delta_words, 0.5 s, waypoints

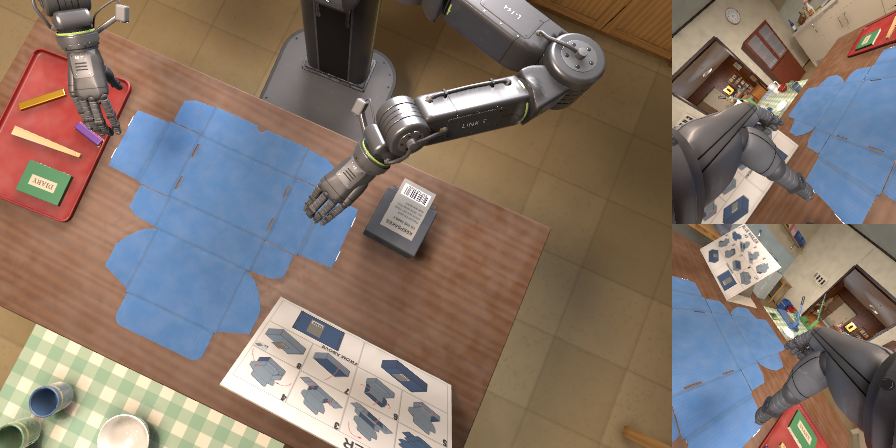R -406 830 326, 3 97 -24, 9 -24 -97, 81, tips 13 -10 103, 18 89 104, 3 90 105, -11 90 102, -24 88 86. L -7 828 162, -18 97 -16, 75 24 62, 81, tips 13 10 103, 18 -89 104, 3 -90 105, -11 -90 102, -24 -88 86. Base. Camera 1047, 1 99 13, 100 -1 0

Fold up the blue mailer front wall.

R right 1 up 1 tipaway 0t500500500 L right 1 tipaway 0t500500500i500500500m500500500l500500500 B510460482
